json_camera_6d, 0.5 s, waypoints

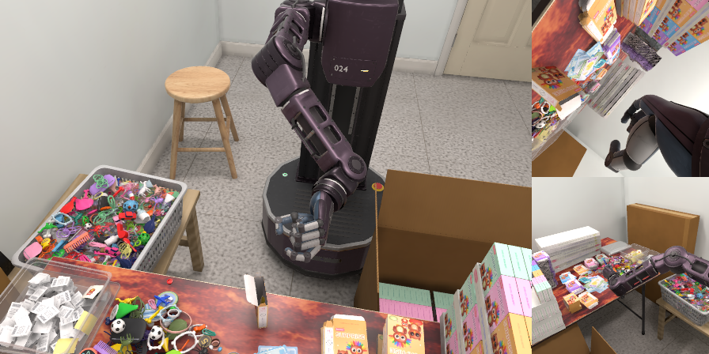R 23 111 688, -94 27 -20, 34 67 -66, 19, tips 14 18 91, 14 61 92, 6 37 62, -8 34 55, -18 33 49. Camera 728, 1 -74 -67
{"arm": {"position": [0.023, 0.111, 0.688], "rotation": [0.047, 0.692, 0.720, 0.335, 0.668, -0.664], "gripper": 0.019, "thumb": [0.014, 0.018, 0.091], "index": [0.014, 0.061, 0.092], "middle": [0.006, 0.037, 0.062], "ring": [-0.008, 0.034, 0.055], "little": [-0.018, 0.033, 0.049]}}

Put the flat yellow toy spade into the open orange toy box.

{"done": true}
